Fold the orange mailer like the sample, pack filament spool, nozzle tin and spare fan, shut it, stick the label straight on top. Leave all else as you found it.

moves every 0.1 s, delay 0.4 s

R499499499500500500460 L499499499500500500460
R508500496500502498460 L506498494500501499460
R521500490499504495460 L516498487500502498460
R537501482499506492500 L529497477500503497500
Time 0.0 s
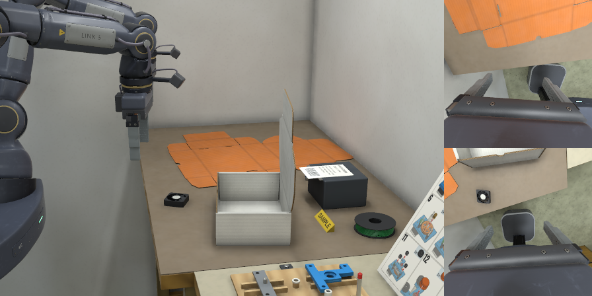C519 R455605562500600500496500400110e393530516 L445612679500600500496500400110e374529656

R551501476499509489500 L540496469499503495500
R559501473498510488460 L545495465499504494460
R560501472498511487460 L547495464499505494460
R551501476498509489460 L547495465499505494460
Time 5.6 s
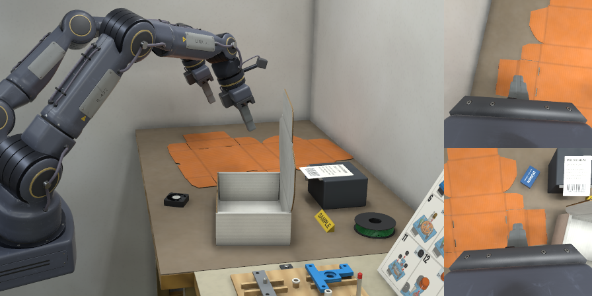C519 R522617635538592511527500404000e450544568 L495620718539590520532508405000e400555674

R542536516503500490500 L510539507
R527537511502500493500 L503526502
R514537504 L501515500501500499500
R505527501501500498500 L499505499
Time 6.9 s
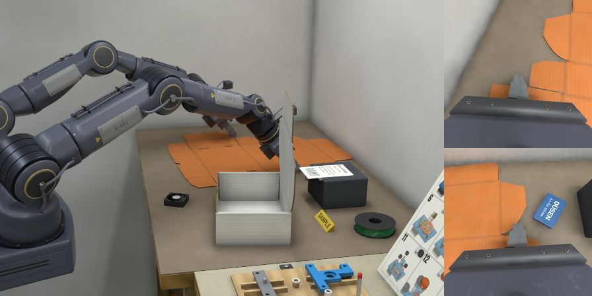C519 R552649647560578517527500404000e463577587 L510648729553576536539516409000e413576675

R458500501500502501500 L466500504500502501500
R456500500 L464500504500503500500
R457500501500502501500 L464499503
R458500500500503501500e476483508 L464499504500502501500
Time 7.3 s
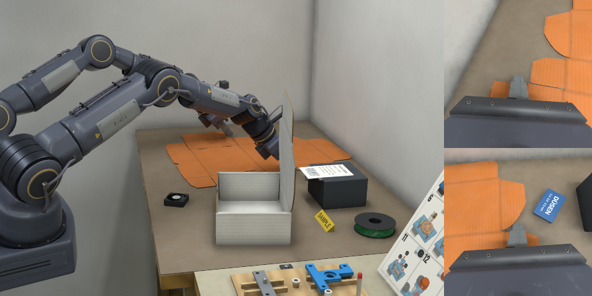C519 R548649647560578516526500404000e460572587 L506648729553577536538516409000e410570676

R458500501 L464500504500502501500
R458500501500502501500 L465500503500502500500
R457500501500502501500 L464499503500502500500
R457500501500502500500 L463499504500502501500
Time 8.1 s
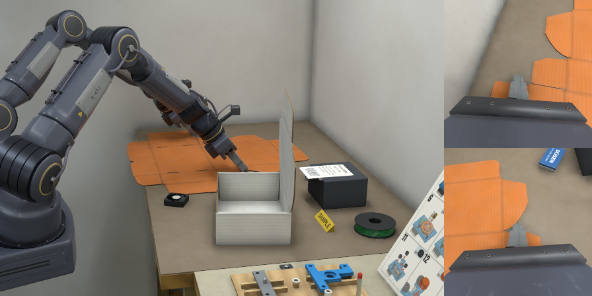C519 R513649648560579513521501402000e436554594 L476648732555577533533517407000e389555683

R485500500 L487499500500501500500
R494497499 L495496500
R500492500 L500492500
R504483500 L504482499500500500500
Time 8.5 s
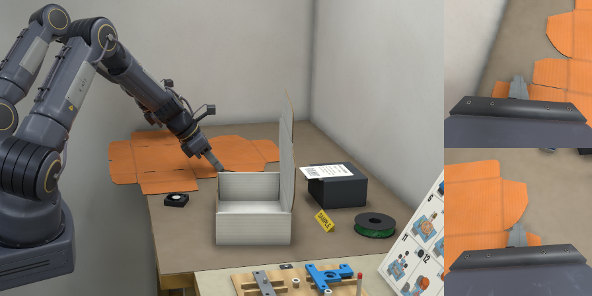C519 R497649649560579511518500402000e424550597 L463648734556577532530517406000e378552686

R504477499 L505476499
R502482499 L503482499
R501493499 L501493499
hold
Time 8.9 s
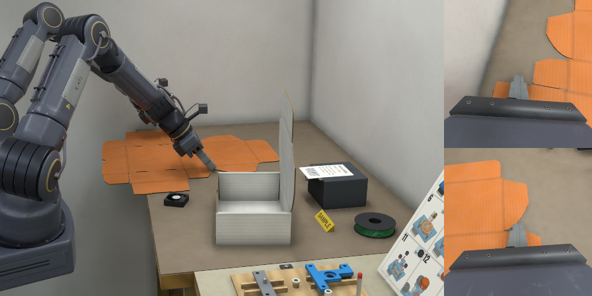C519 R494647649560579511518500402000e422549597 L460647734556577531530517406000e374551687

hold
hold
hold
hold
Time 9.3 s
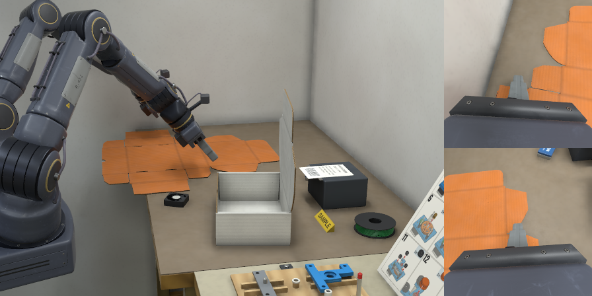C519 R495641649560579511518500402000e423546593 L461641734556577531530517406000e373549685

L500499498
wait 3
R500502497506498506500 L493498485498501501540
R500504496512496512500 L486497470497502502540
R501505493518493519500 L480495454495503504540
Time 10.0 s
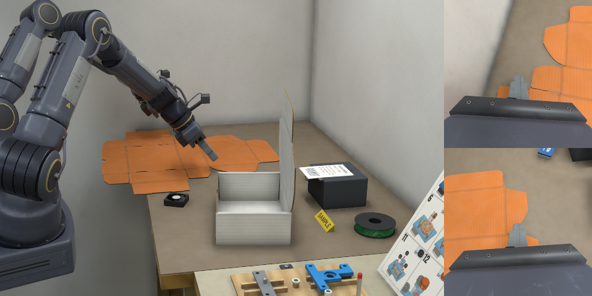C519 R495641649560579511518500402000e423546593 L461641734556577531530517406000e373549685

R500505493522491523500 L476496445494503505540
R501502493524491523500e569508432 L475497444494503504540
R501500494523491522500e563521434 L476497448494503504540
R500500495521491521500e558533436 L477497451494503504540
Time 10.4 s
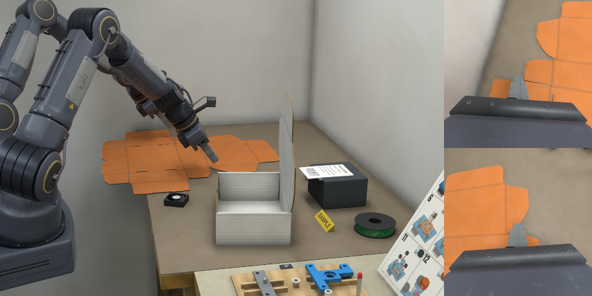C519 R495643649550584522521513403000e429544588 L457640726555579528527514405000e371546683

R501499494521492521500e554545436 L477497450494504504540
R501498493521492521500e547551442 L476499448494503504540
R500498494518493517500e533546457 L477509448495503504530
R500498495514495513500e522538470 L477519450496502503500
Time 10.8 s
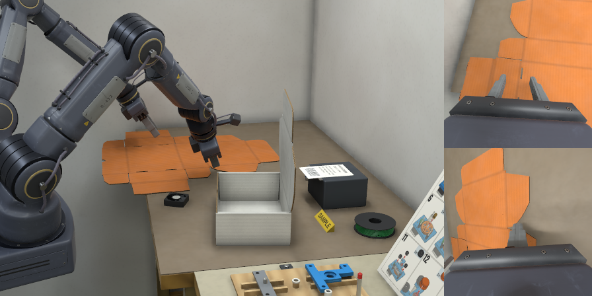C519 R495644646517583553522550416000e455546562 L447639704551584518523507403058e364537674

R500498498508497507500e511523484 L483524463
L490520478
L495515489
L497510496
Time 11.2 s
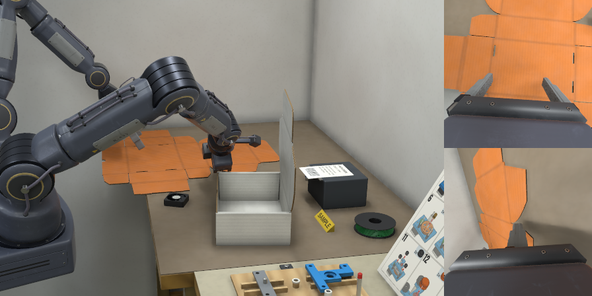C519 R496644644490566574513575435000e473564539 L438641682547588510518501402110e358532667

R499500499 L499507499
L499506500
hold
L500502500
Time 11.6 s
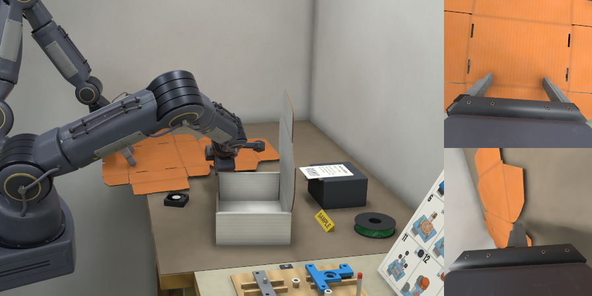C519 R496644644486563577511578438000e476570535 L434649674547588509518500402109e365531662

hold
hold
L499500500
hold
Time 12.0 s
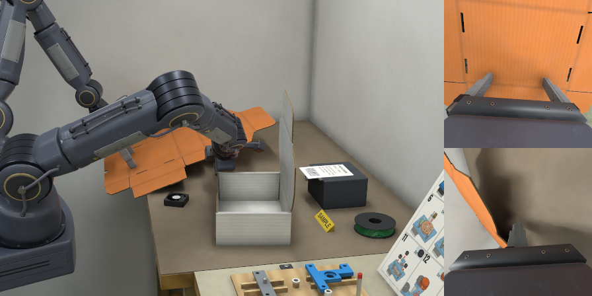C519 R496644643486563577511578438000e476570535 L434651674546588508518500402110e368531662

R498500501
R496503507
R494506514
R492507522
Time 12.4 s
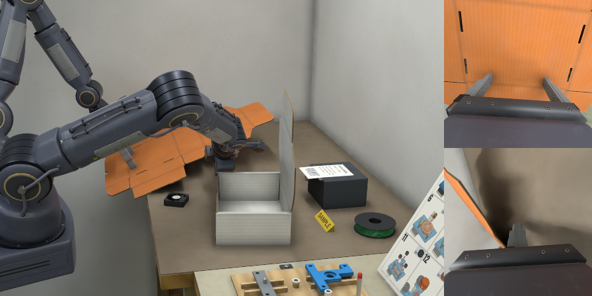C519 R496644643486563577511578438000e476570535 L434651674546588508518500402110e368531662

R490506526
R492502523
R494500516 L500498500
R497499507 L503492501501501499500
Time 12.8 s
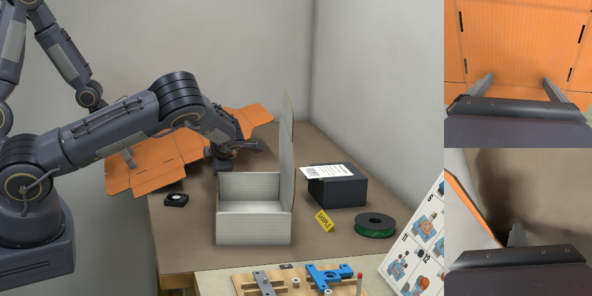C519 R494646648486563577511578438000e477571538 L434651674546588508518500402110e368531662

L508485502501501497500
L517482503501500493500
L524484504502500490500
L525492504502500489500
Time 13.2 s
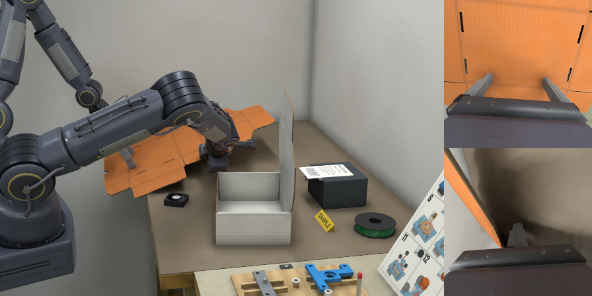C519 R492647656486563577511578438000e477572546 L434651674546588508518500402110e368531662

L520502503502500491500
L510509501501500495500
L503511500e521504497
R499499500 L499509500
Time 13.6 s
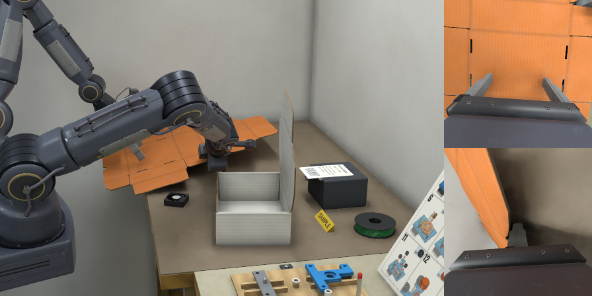C519 R491647656486563577511578438000e477572547 L442644675556583510517500401110e366530662

L499510500
R499499500501500500500
R499495500503500501500
R497486500508500502500
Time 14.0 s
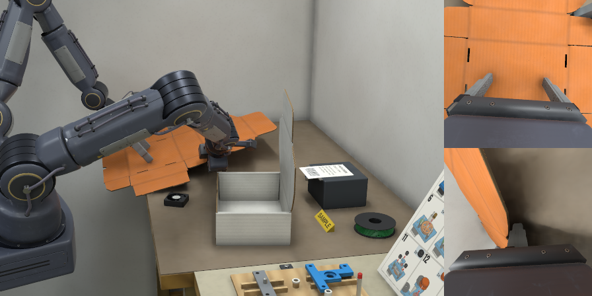C519 R492647656487563577511578438000e477572547 L446647676561578511517500401110e374532661

R494477499511500502500
R489474498511500501500
R483474497511499501500 L499510500
R478478496511499502500
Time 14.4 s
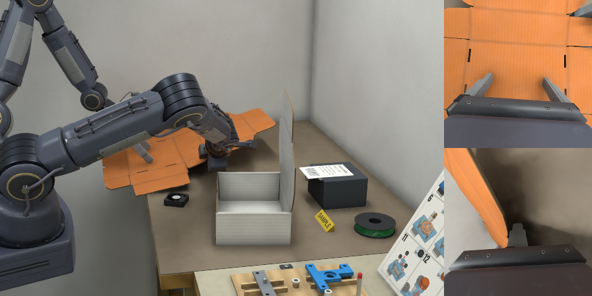C519 R491646656486560579510580441000e477573546 L446647676562578511517500401110e375532660

R474482496511499502500
R471486495510499502500
R469492496508499502500
R470498497506499501500
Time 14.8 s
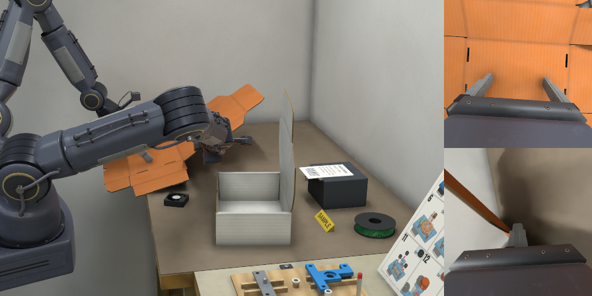C519 R487636656485546587508589454000e479577536 L446647676562578511517500401110e375532660

R471504499504499501500
R472508501504499501500
R475510502
R477511502500498500500
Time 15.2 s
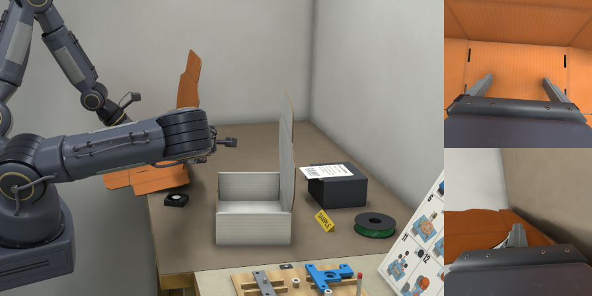C519 R477632654485534593506594466000e481584527 L446647676562578511517500401110e375532660

R478512502496498500500
R483513501492499500500
R487512500490499499500
R489511500491499499500
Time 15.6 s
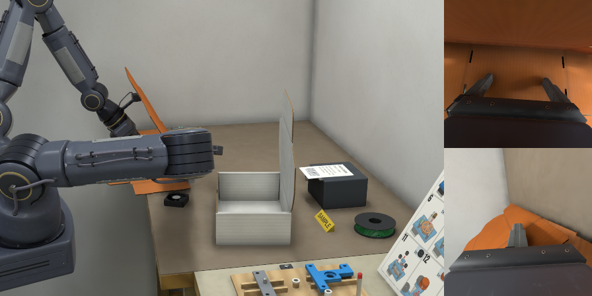C519 R468635653485530594505595470000e482593524 L446648676561578510517499401110e375532661

R491510500493499500500
R492509500
R494506500499498501500
R499499500507498502500
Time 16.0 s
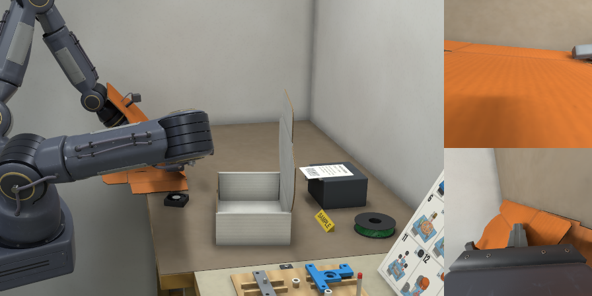C519 R463638653485540591507592461000e481586528 L446648676561578511517500401109e376532660

R507491500513499503500
R516486499509499502500
R523484499
R528487500497500499500
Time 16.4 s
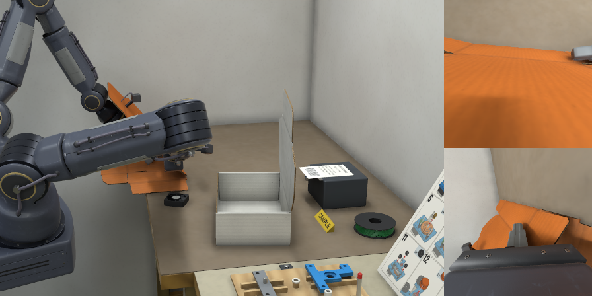C519 R463639654485541590508591460000e480582531 L446648676562578511517500401109e376532660

R531494502494500499500
R532500503493500499500
R528506503492500499500
R523511497491500498500
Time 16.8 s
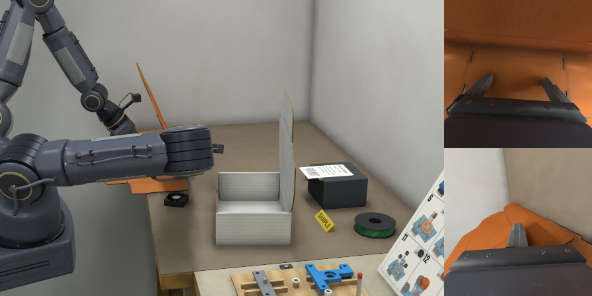C519 R470633653483531594506595470000e482592524 L446648676561578511517500401109e376532660

R518512492491500498500 L498506500500500501500
R510508492
hold
hold
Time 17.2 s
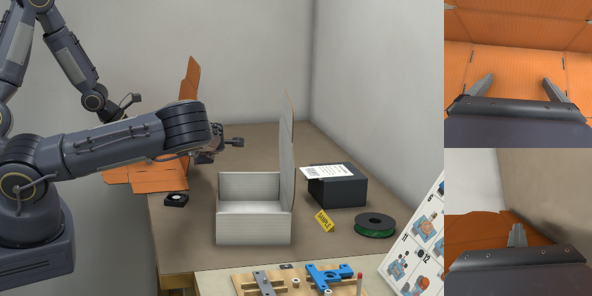C519 R483634654484541590507591460000e480582529 L446648676561578511518500402110e376532660

hold
hold
hold
R499500501
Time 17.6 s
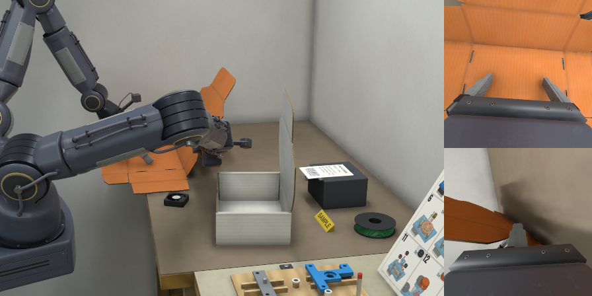C519 R487637652484546587508589454000e479577531 L446648676562578511518500402110e376532660

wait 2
R500499498498500500500 L498505500
R505500488493500497500 L498498500
R510500478487500494530 L499491500500500503500
R509500475485501492500 L501489507499500507500
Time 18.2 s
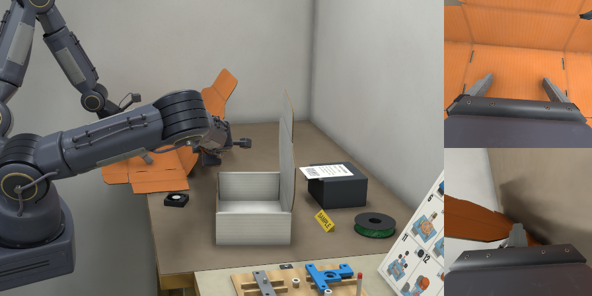C519 R487637652484546587508589454000e479577532 L446648676562578511518500402110e376532660

R508501478485502491500 L503492516498500512500
R507503480485502490500 L504494523498499514500e484515535
R506504482484502487500 L506495528497499519500e501516526
R505507482480503483500 L509494534495500526500e521520520
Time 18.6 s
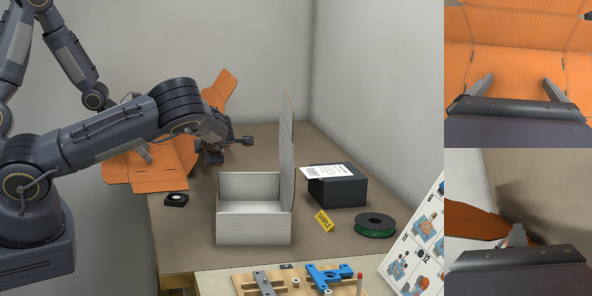C519 R489637647486555582512583446000e476569532 L446647676560579511518500402110e374532660

R504508486477505481500e460462547 L509499532494501529500
R502508493476507481500e457469556 L505511523495501526500
R499506499479507483500e460479556 L502519513497500520500
R494504504485505489500e467489545 L500520506498499513500
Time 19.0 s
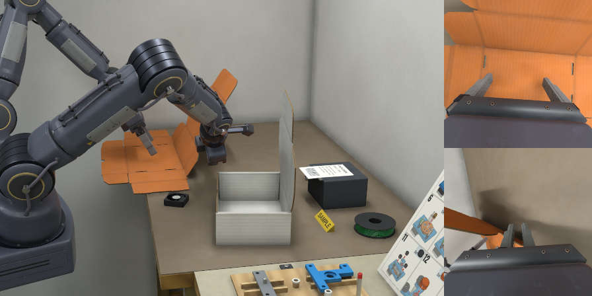C519 R493638639498573568522567429024e466553538 L448644685542590509519501402110e368536672

R493502504492503494500e478496530 L499514501499500507500
R496501502497501497500e491499514 L499508499500500503500
hold
hold
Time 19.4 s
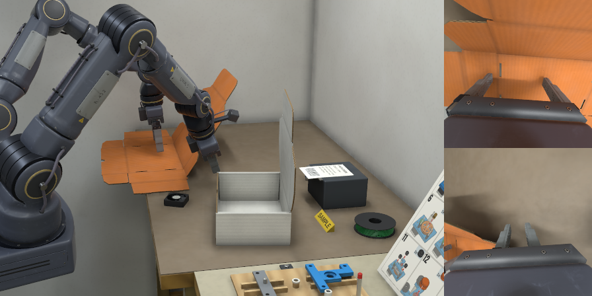C519 R494642635524588541528534410030e449540559 L451648696507600501518500402110e383547679

R500500500
hold
hold
R500499499
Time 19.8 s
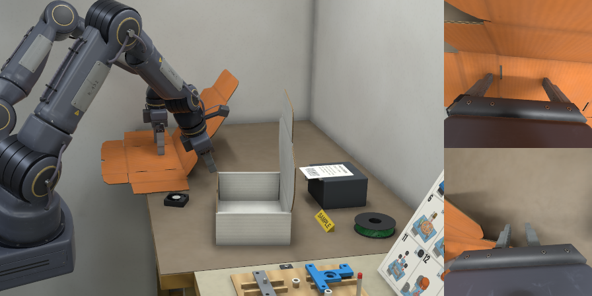C519 R492642636530589534528526407030e443539566 L451649696500600500518500402109e387550679

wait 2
R500500500
hold
R498500500
R490499500
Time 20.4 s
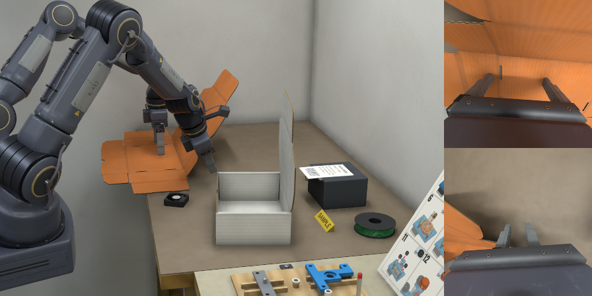C519 R493642636530589534528526407030e444539566 L451649696500600500518500402109e387550679

R480499499
R470499498
R465500497
R464504499499501501500
R470503505499502501500
R472498518500504502500
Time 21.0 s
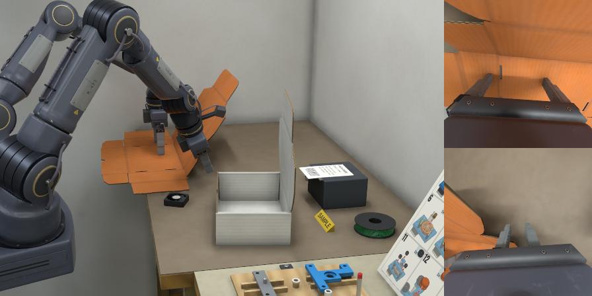C519 R489642637530589534528526408030e441537567 L451649696500600500518500402109e387550679

R471495530502507503500
R478498536502509503500
R487503534503510503500
R496506531503509503500
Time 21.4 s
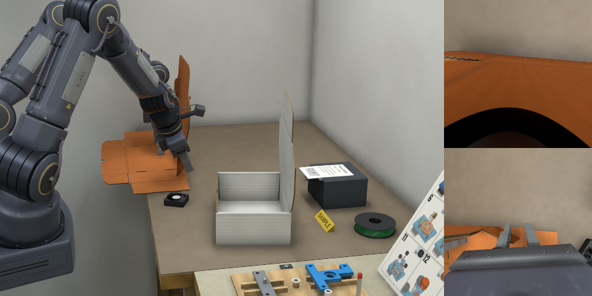C519 R476641636530589534526527407029e432533568 L451649696500600500518500402109e387550679

R504508527502507502500
R509509521502504502500
R511509513501502501500
R507506507501501501500
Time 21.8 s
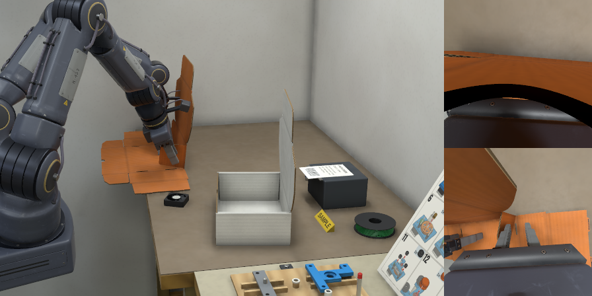C519 R466640649530589534513531406030e424535578 L452649696500600500518500402110e387550679

R501501500
R493493489500498499500
R487487479499496498500
R489487471498494497500
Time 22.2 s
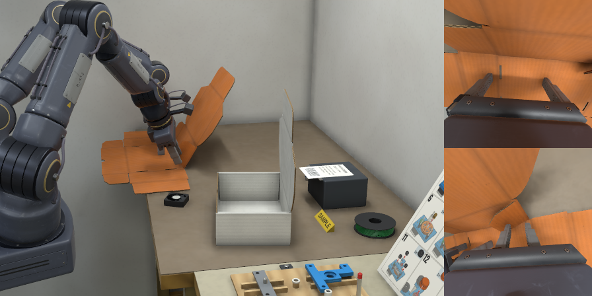C519 R469644658530589533505533406030e426540585 L452649696500600500518500402110e387550679

R497492467497493497500
R507499465498495498500
R508504467499497499500
R485501474498498500500
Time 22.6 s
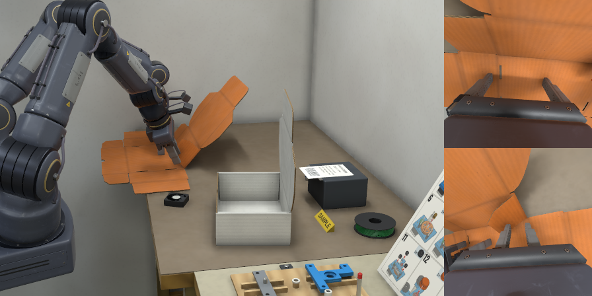C519 R467642655530589534508533406030e424537582 L452649696500600500518500402110e387550679

R457495485e472488490
R441495497495500501500
R440500507491500501500
R441503515489499502500
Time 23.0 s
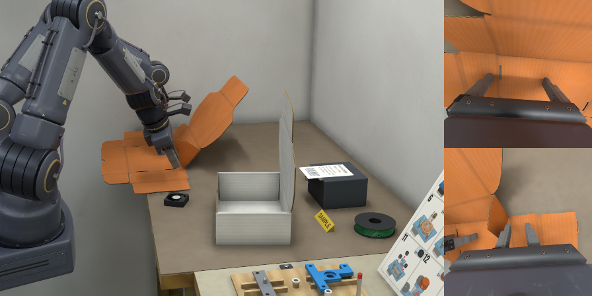C519 R468641641531589534516530406030e425532573 L452649696500600500518500402110e387550679

R442504516488499502500
R442503516488499502500
R442505517489499502500
R450514516490499502500
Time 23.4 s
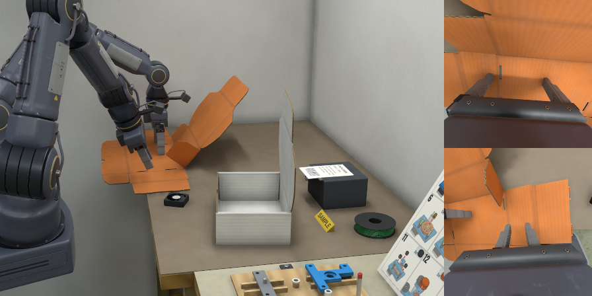C519 R447640638529591528517524404030e411529572 L452649696500600500518500402110e387550679

R457523516492499502500
R475527513495500501500
R493525508
R501515503
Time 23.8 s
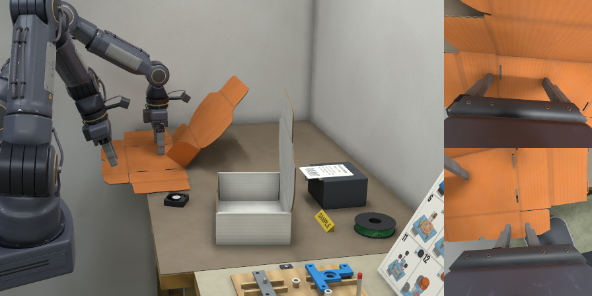C519 R423642645527596512518508402030e400533581 L452649696500600500518500402110e387550679

R501505500
hold
hold
hold
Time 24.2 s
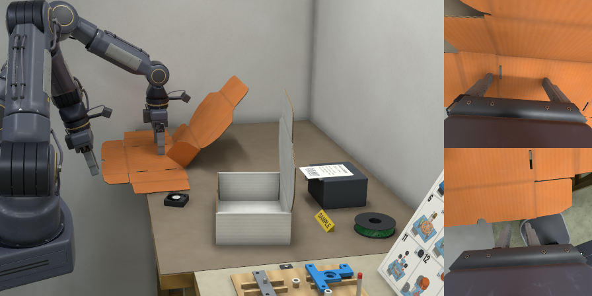C519 R411652651526597504518499402030e394541593 L452649696500600500518500402110e387550679

hold
hold
R501500499
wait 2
R500499499
hold
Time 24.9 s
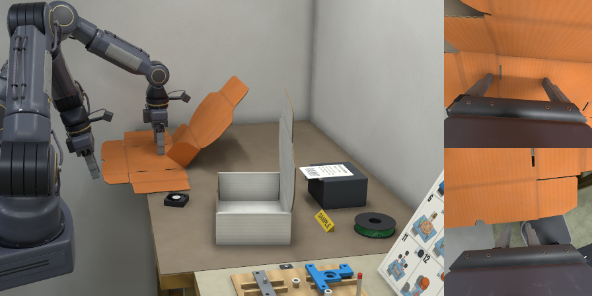C519 R411654651526597504518500402030e394541593 L452649696500600500518500402110e387550679

R502499500
R506500500
R507497500
R504490500
R503483500
R506477501501500498500
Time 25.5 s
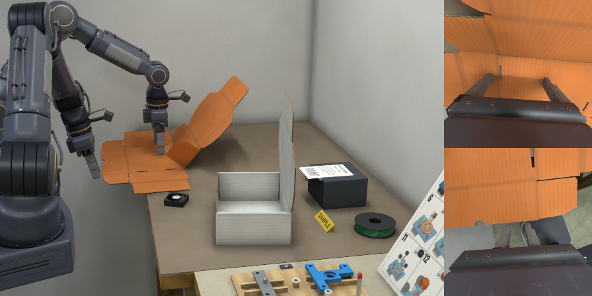C519 R412654651526597505518500402030e394541593 L452649696500600500518500402110e387550679

R511474502501500496500
R517472503502500494500
R524474504502500493500
R529478505502500492500
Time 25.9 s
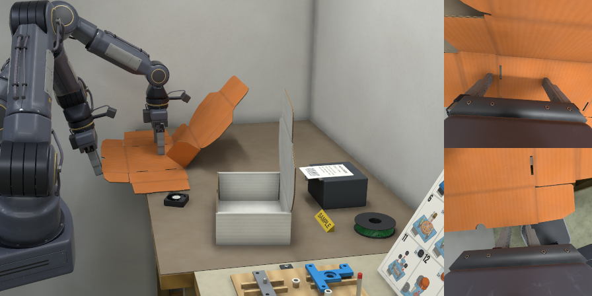C519 R414650651525597504518500402030e396540592 L452649696500600500518500402110e387550679

R531485506502500492500
R532491505502500492500
R531499505501501492500
R529507504501501492500
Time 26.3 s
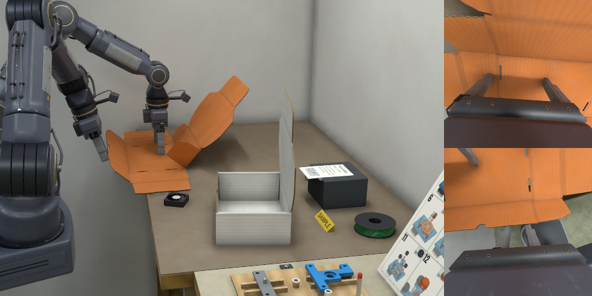C519 R420640652532595506518500402030e396537587 L452649696500600500519500402110e387550679

R524513503501500492500
R519517502501500494500
R514517501
R509517500500500502500
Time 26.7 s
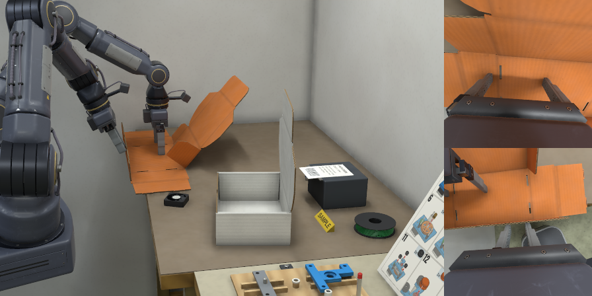C519 R432636655541591508518500402030e396537588 L452649696500600500519500402110e387550679

R506514499499500507500
R503513499498500511500
R503512499497501510500
hold
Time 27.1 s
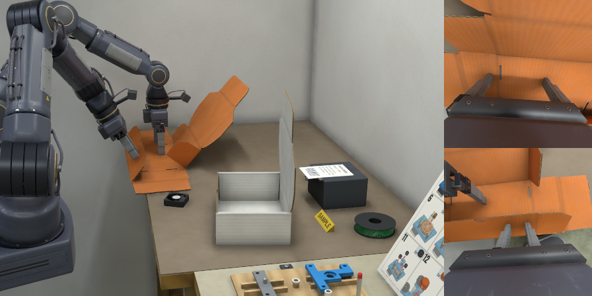C519 R439642656548587509518500402030e395541593 L452649696500600500519500402110e387550679

R500506498500500499500
R495497497501500490500
R488487496501500490500
R480480495500500499500
